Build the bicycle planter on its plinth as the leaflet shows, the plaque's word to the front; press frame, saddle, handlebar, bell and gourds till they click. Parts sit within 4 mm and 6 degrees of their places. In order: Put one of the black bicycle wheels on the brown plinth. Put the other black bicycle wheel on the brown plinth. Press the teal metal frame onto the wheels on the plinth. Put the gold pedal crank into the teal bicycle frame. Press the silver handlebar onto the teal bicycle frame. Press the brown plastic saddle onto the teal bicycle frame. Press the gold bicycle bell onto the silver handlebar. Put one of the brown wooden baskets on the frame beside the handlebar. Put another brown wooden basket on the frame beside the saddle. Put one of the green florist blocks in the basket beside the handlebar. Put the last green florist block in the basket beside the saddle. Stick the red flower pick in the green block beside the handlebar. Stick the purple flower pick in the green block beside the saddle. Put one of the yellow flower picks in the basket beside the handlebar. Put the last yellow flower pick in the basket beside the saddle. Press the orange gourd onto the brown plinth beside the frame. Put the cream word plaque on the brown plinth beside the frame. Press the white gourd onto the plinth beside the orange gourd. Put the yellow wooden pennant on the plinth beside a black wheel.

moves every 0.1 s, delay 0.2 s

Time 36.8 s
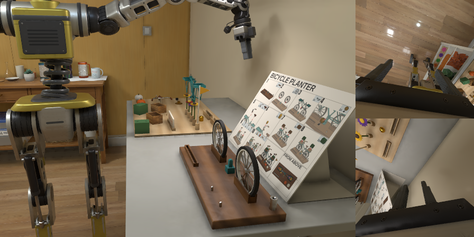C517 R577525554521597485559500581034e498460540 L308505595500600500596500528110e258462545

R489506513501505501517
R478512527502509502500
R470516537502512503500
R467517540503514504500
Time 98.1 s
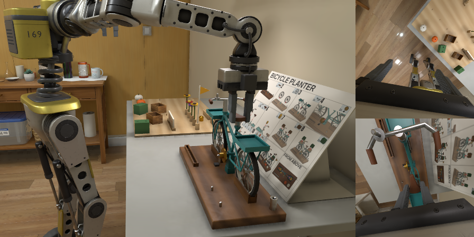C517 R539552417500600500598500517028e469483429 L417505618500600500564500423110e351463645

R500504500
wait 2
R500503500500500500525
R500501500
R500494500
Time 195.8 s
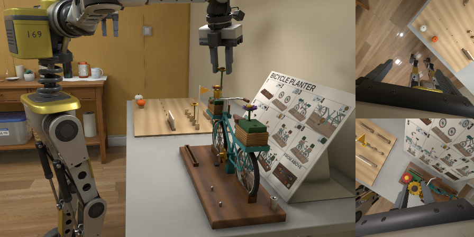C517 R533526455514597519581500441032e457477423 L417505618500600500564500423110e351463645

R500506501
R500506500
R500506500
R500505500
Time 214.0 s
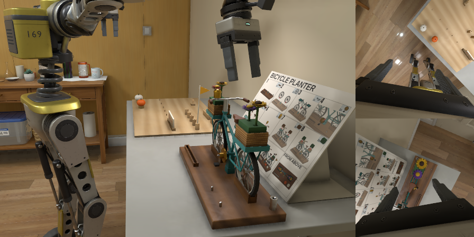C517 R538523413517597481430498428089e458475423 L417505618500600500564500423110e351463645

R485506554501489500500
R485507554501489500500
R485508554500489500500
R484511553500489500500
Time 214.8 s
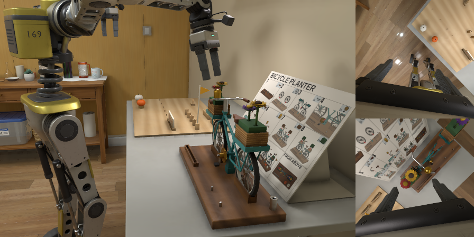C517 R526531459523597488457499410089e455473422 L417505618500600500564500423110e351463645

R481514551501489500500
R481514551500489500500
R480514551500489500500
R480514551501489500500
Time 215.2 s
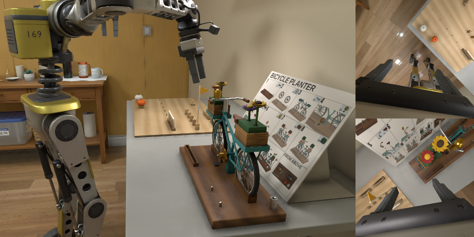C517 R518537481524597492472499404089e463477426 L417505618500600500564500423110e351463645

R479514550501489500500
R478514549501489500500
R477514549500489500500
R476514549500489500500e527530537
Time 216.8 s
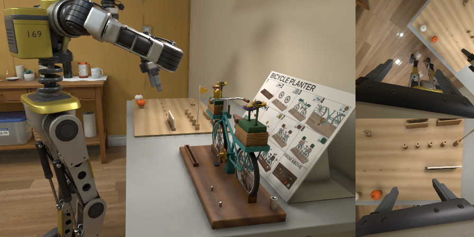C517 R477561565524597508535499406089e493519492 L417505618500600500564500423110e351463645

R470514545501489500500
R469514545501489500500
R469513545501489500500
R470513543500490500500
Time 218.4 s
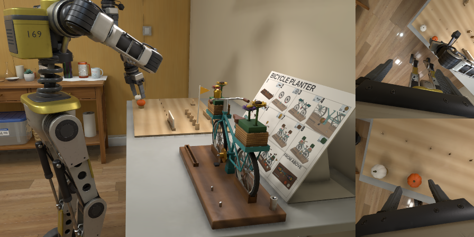C517 R454582605520597516563500422069e474526531 L417505618500600500564500423110e351463645

R503516503
R501507501
hold
R500500500
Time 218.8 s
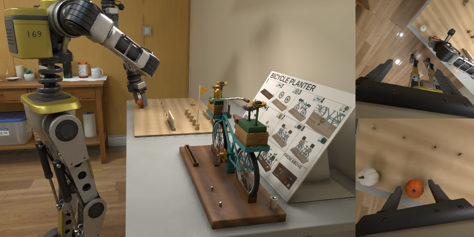C517 R456591607520597516563500422069e471529531 L417505618500600500564500423110e351463645

R500500500500500500460
R500500500500500500460
R500500500500500500460
R500500500500500500490
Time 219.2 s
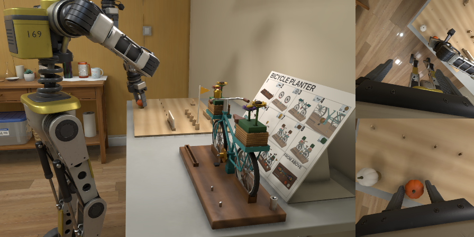C517 R456591607520597516563500423044e471530531 L417505618500600500564500423110e351463645

R500496500500500500490
R500487500500500500490
R500482500e507491501
R500488500
hold
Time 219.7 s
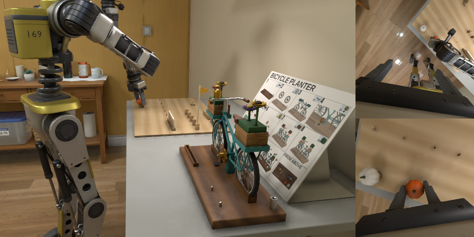C517 R456589607520597516563500423044e471529531 L417505618500600500564500423110e351463645

hold
hold
hold
R502500484500501500500
R505499467500503500500
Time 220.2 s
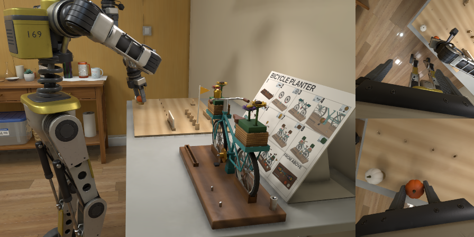C517 R456586607520597516563500422044e472527532 L417505618500600500564500423110e351463645

R508499454500504500500
R509499448500504500500
R509499445500504500500e522501454
R509499444500504500500e520498453
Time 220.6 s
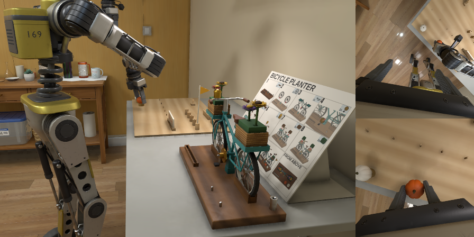C517 R458585595521596516561500420044e478529522 L417505618500600500564500423110e351463645

R510499444499504500500
R510499444499504500500
R511499445499504500500
R511499444500504501500
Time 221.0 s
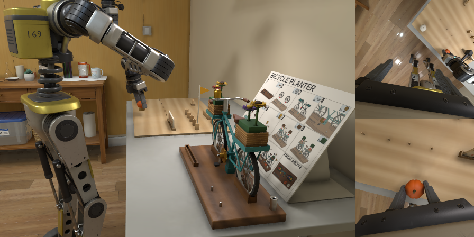C517 R461585572522596515556500417044e486529501 L417505618500600500564500423110e351463645

R512499445500504500500e506483445
R512499445499504500500
R513499445499504500500
R513499445500504500500
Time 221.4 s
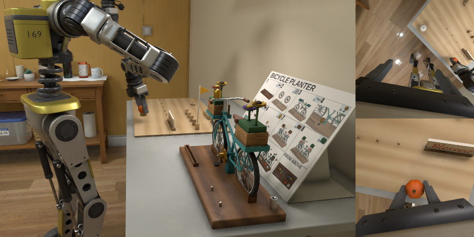C517 R465584548523596514551501414044e489525478 L417505618500600500564500423110e351463645

R514498446500504500500
R515498446500504500500
R516499447500504500500
R517499447499504500500
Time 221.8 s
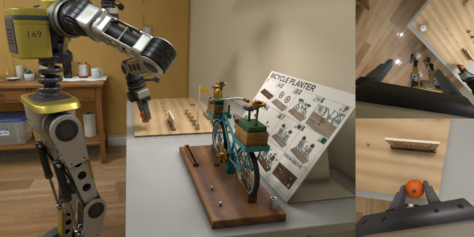C517 R471584524523596513546501411044e486513453 L417505618500600500564500423110e351463645

R518499447499504500500
R518498447500504500500
R519498447500504500500
R520499447500504500500e470458480
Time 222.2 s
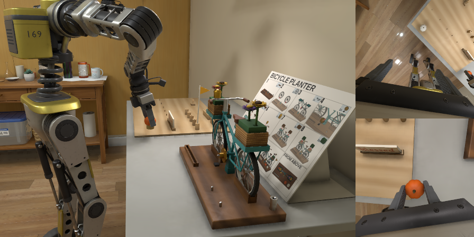C517 R477583501524596511541500409044e476493434 L417505618500600500564500423110e351463645

R521499448500504500500
R522499449500504500500
R523499449500504500500
R524498449500504500500
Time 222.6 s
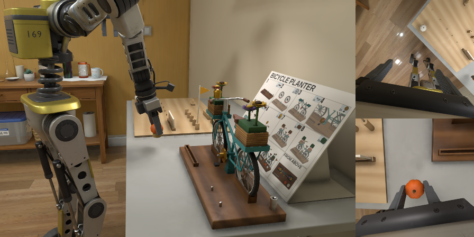C517 R486582479525596510535501406044e463475426 L417505618500600500564500423110e351463645

R524498449500504500500
R523499450500504500500
R521499457500504500500
R518499464499503500500
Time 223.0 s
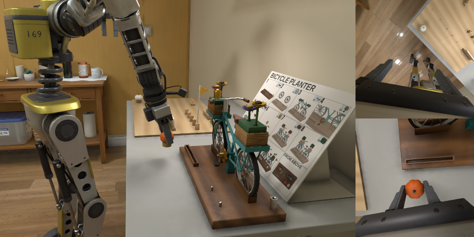C517 R495582457525596509530501405044e459465427 L417505618500600500564500423110e351463645

R517499467499503500500
R520499464500503500500
R521499459500503500500
R522500455500504500500
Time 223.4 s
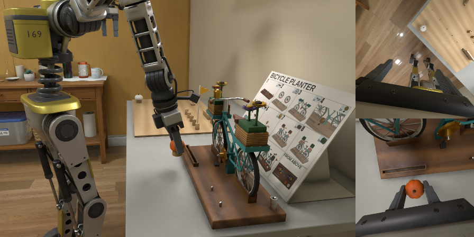C517 R503581440526596507525500403044e467459435 L417505618500600500564500423110e351463645

R524500452500504500500
R525501452500504500500
R525501454500504500500
R521503461499503500500
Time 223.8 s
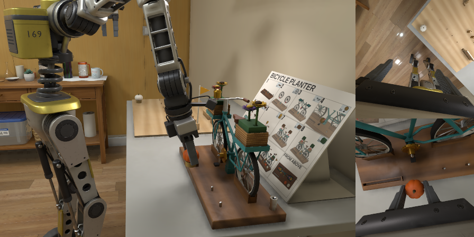C517 R513581421526596506520501402044e479463443 L417505618500600500564500423110e351463645

R516506471499502500500
R510506483
R504503493
hold
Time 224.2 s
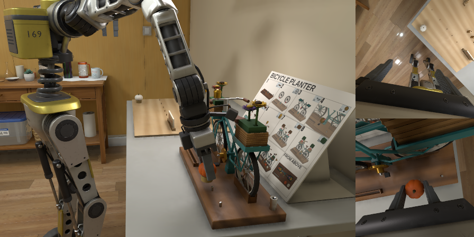C517 R521582405526596505516501401044e481475441 L417505618500600500564500423110e351463645

hold
hold
R501501499500501500500
R502503499
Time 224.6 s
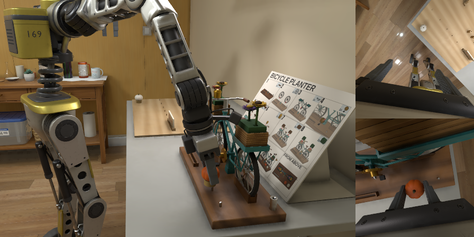C517 R522583403526596505516501401044e480476440 L417505618500600500564500423110e351463645

R502504498
R501505499
R500506500
R500506500
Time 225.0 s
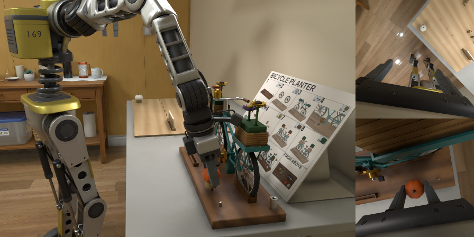C517 R523584403526596505515501401044e480478440 L417505618500600500564500423110e351463645

R499507500
R499509500
R498511499
R498508499
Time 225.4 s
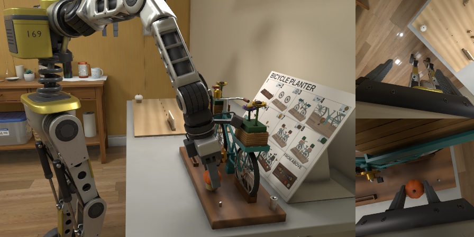C517 R524585403527596505515501401044e480479439 L417505618500600500564500423110e351463645

hold
hold
hold
R500501500500500500500
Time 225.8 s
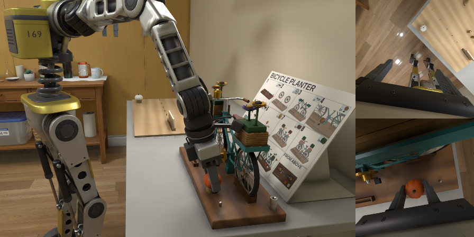C517 R524587403527596505515501401044e479481438 L417505618500600500564500423110e351463645

hold
hold
hold
R500500500
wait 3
R500500500500500500525
R499501500
R498502499500500501500
R498502499
R499499500
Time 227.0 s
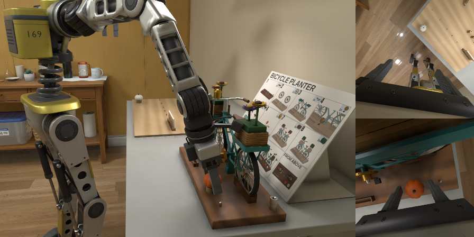C517 R524587403527596505515501401069e479481438 L417505618500600500564500423110e351463645

R498491501
R496482500
R494470499
R494461498
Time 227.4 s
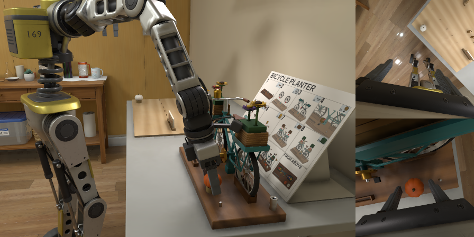C517 R523587403526597505515501401069e480480439 L417505618500600500564500423110e351463645

R496454499
R498453499
R500452500
R501452500
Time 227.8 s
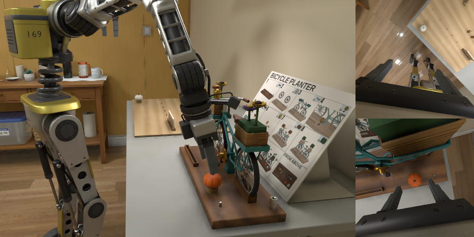C517 R521574402526596505515501401069e481467444 L417505618500600500564500423110e351463645

R501452500
R500452500
R501452500e497479517
R501453500e497482516
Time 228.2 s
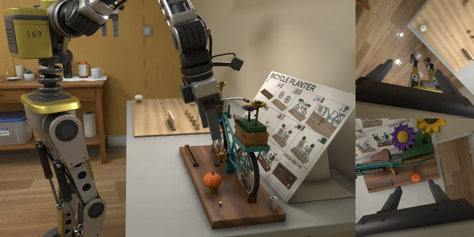C517 R521550402526596505515501401069e480455452 L417505618500600500564500423110e351463645

R501459500
R501467500
R500481500
hold
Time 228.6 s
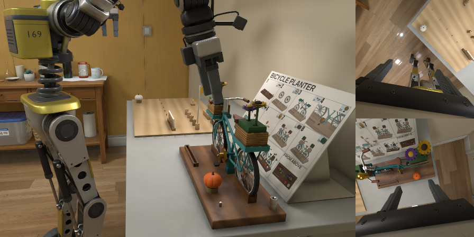C517 R521530402526596505515501401069e479446458 L417505618500600500564500423110e351463645

R500501500
hold
hold
R500500500
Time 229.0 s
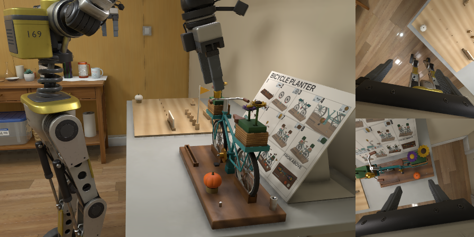C517 R521526402526596505515501401069e478444459 L417505618500600500564500423110e351463645

B500500502
B500500508
B500500518
B500500528
R501500501 B500500537
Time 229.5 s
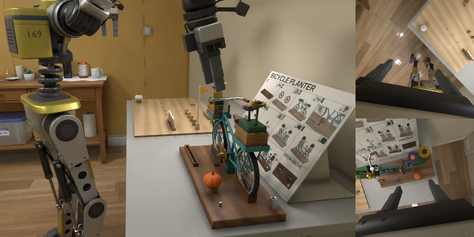C517 R522526403526596505516501401069e478444460 L416505618500600500565500424110e350463644

R501500501 L499500500 B500500546
B500500554
R500499501 L499500501 B500500561
B500500567
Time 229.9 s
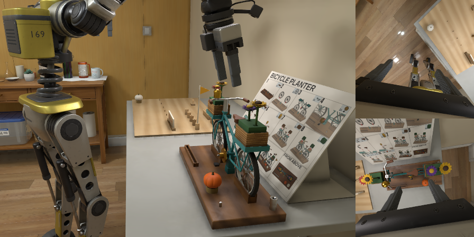C517 R534526419525596508526501404069e485445471 L406505622500600500572500431110e337463640

R500500501 B500500572
B500500577
B500500580
B500500582
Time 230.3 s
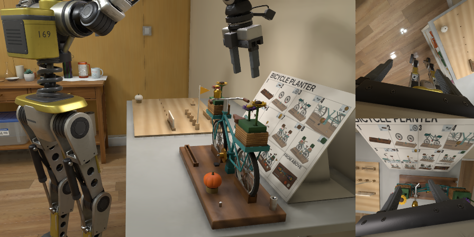C517 R552526451523596512545501411069e493444492 L386505625500600500584500446110e315463630

B500500582
B500500582
R500500500 B500500581
B500500578
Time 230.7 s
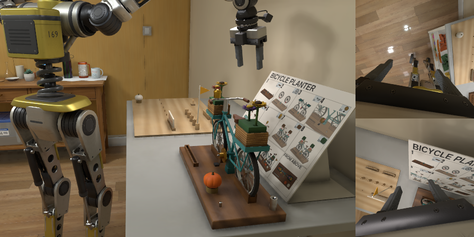C517 R564526495519597518565501424069e497444521 L362505624500600500595500468110e291463611

B500500574
B500500569
B500500563
B500500556
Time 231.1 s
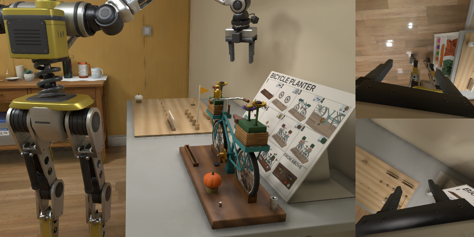C517 R566526538515597522581501441069e495444548 L339505617500600500600500491110e274463588

R500500499 B500500548
B500500540
L501500500 B500500531
R501500499 B500500522
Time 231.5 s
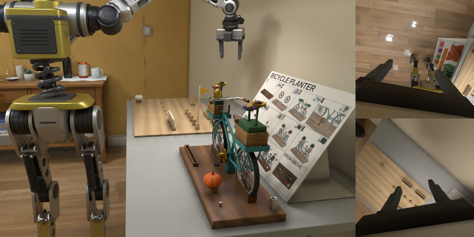C517 R561526567511597524589501454069e489444567 L325505609500600500600500506110e264463569

B500500512
R501500498 L501500500 B504500504
R500500499 B515500500
B529500500
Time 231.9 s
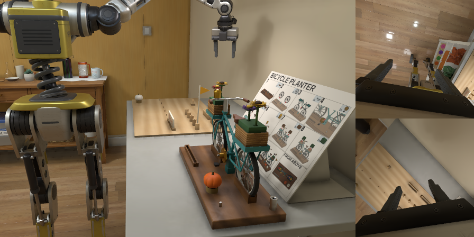C517 R557526582509597524593501462069e486444574 L318505604500600500599500515110e261463561

B539500500
B537500500
B524500500
B508500498
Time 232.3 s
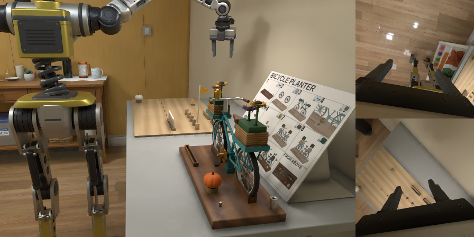C517 R555526592509596525593501462069e484444584 L317505614500600500599500515110e260463571

B499500492
B498500482
L500500501 B499500471
R501501500 B500500460
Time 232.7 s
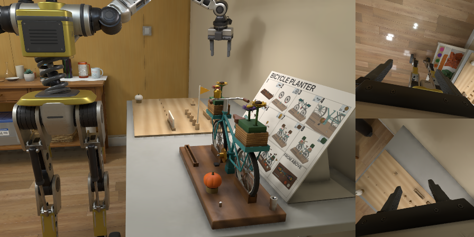C517 R555525596510596524592501461069e484444590 L317505621500600500599500514110e259463579

L501500500 B500500451
B501500443
L501500501 B501500436
R500500500 B500500430
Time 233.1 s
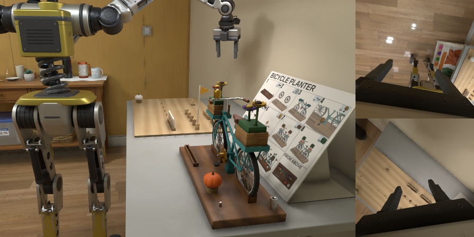C517 R560526576512596523587501451069e489445577 L326505627500600500600500503110e265463591

B500500425
B500500421
B500500419
R500499500 B500500419
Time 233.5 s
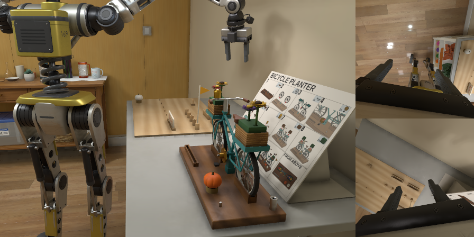C517 R564526538517596520576501435069e494445554 L345505636500600500598500483110e278463613

B500500419
B500500421
B500500425
B500500430
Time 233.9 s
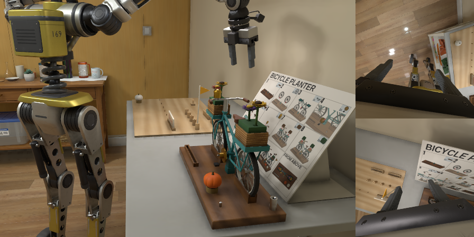C517 R558526493521596516558501418069e494444525 L369505641500600500591500460110e298463635

B500500436
B500500443
R500500501 B500500451
B500500460
